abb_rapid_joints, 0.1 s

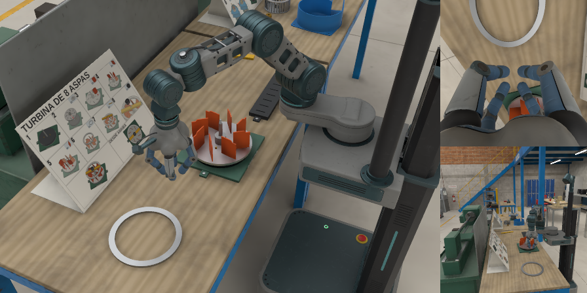R joints -6 -57 34 71 -1 76 128, 435 425 155, -1 -1 -100, 44 -90 0, 28, tips 0 -23 157, 23 0 158, 0 24 157, -23 0 158. Torso joints 594. Base. Camera -61 1186 1070, 31 -66 -68, -91 -42 -1
MoveAbsJ [-5.6,-56.9,33.7,70.7,-1.3,76.0,127.8], vmax, fine, tool0;
g_MoveTo 27.6;
Set_thumb [0.0,-23.0,157.2];
Set_index [23.2,0.0,157.7];
Set_middle [0.0,23.6,157.4];
Set_ring [-23.4,0.0,157.9];
Set_torso [593.7];
Set_base [0.0,0.0,0.0];

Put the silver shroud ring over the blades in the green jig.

MoveAbsJ [-16.6,-45.9,44.4,55.4,-0.1,80.0,128.9], vmax, fine, tool0;
g_MoveTo 27.2;
Set_thumb [0.0,-23.7,157.5];
Set_index [23.7,0.0,157.6];
Set_middle [0.0,23.6,157.5];
Set_ring [-23.3,0.0,157.9];
Set_base [0.1,0.0,0.0];
